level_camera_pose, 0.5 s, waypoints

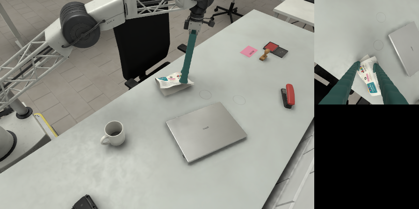R 186 728 779, -4 99 -15, -20 -16 -97, 72. Camera 1535, 3 79 61, 100 -4 0
R546682445496599485480484403072

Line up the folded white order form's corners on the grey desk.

R546686445497599484484484403082
